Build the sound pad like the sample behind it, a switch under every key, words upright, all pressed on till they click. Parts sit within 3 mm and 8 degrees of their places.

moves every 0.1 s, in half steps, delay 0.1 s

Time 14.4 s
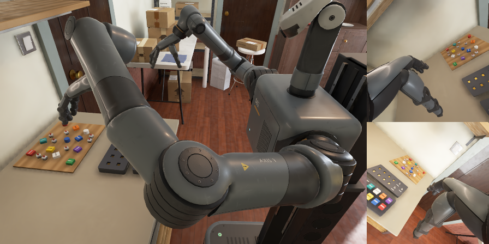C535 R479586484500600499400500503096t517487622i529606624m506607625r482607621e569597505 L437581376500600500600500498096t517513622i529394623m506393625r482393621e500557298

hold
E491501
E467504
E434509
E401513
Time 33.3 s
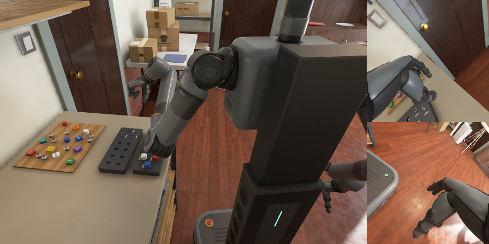C535 R664725404502597474493526596096t517487622i529606623m506607625r482607621e639599352 L448630487492600503593508465022t517480624i526427625m506456575r487460566e480621396

L499500498 B503499472
B502499478
B502499485
R500500503 L499500498 B501499492
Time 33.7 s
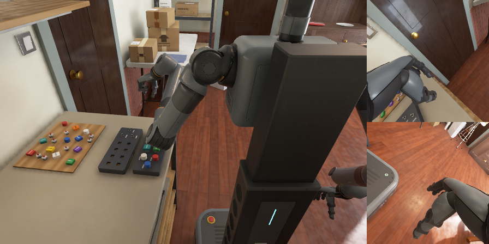C535 R665725398499597474500526597096t517487622i529606623m506607625r482607621e636599348 L456630498493600503590508457022t517480624i526427625m506456575r487460566e480621404

B502499498
B508499500
B519499501
Lr500500501 B529500502
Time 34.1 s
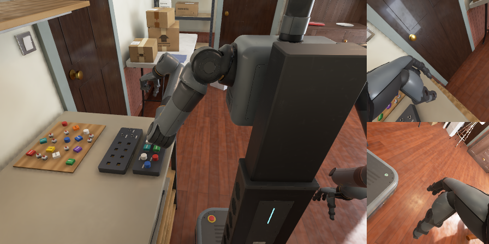C535 R665725399499597475502525597096t517487622i529606623m506607625r482607621e635599351 L457629501493600504589508456022t517480624i526427625m506456575r487460566e481621409

R501500504 B538500506
B546500506
B554500505
B559501505
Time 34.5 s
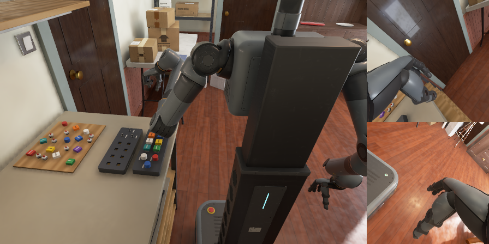C535 R665725417499597474502526597096t517487622i529606623m506607625r482607621e636599370 L458629520493600504589508456022t517480624i526427625m506456575r487460567e481621428

B564501504
B567501503
B568501501
B568501501
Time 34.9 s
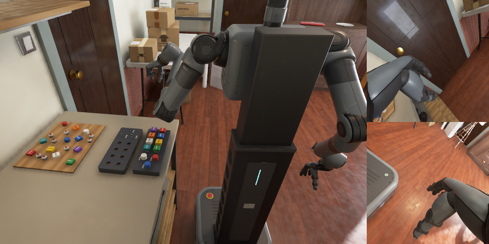C535 R666725445499597474502526597096t517487622i529606623m506607625r482607621e636599399 L458630548493600504589508456022t517480624i526427625m506456575r487460567e481621456

B567501500
B564501499
B560501499
B554501498
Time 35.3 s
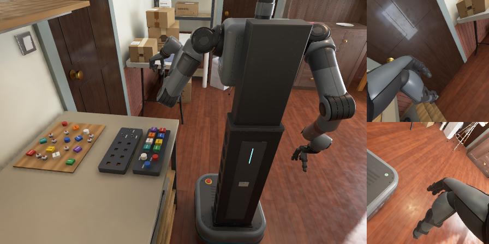C535 R667725474499597474502526597096t517487622i529606623m506607625r482607621e637599427 L459630577493600503589508456022t517480624i526427625m506456575r487460567e482621484

B547501498
B538501497
B530501497
B520500497
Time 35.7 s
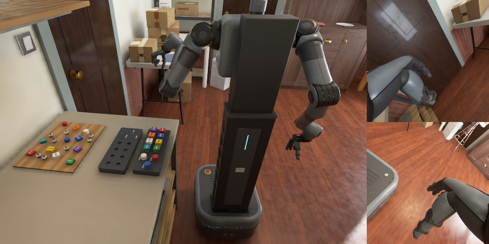C535 R667725493499597474502526597096t517487622i529606623m506607625r482607621e637599445 L459630596493600503589508456022t517480624i526427625m506456575r487460567e482621502

B510500498
B504500500
B503501505
B507501512
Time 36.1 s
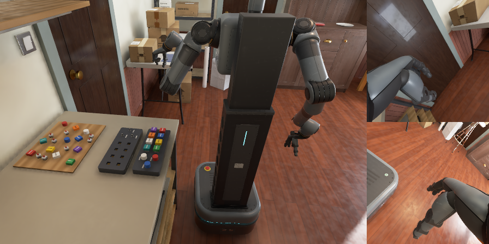C535 R667725497499597474502526597096t517487622i529606623m506607625r482607621e637599448 L460629600493600504589508456022t517480624i526427625m506456575r487460567e482621505

B512501519
B516501524
L498502501 B519501528
B523501533
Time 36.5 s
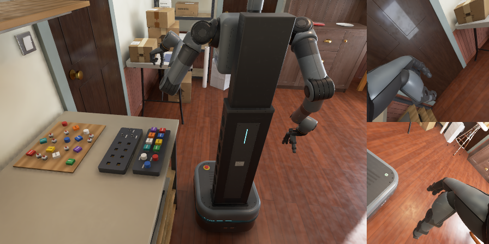C535 R667725508501597474496526597096t517487622i529606623m506607625r482607621e640599459 L453630599492600503592508461022t517480624i526427625m506456575r487460567e482621505

R500500500 B527501538
R499500503 B530502542
B533502547
B537502551
